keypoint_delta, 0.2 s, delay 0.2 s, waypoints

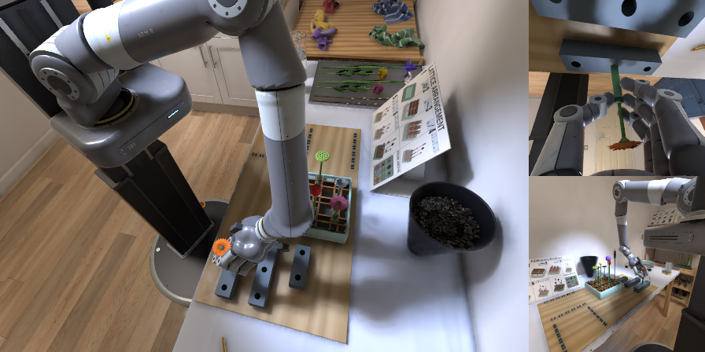R -169 707 258, -65 76 -1, -11 -10 -99, 12, tips 0 -16 175, 30 13 177, 0 20 178, -30 13 177. Base. Camera 835, -8 80 59, 100 10 0

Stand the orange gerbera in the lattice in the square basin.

R500477501499498487501500511t500500500i500500500m500496499r500501501 B500500500
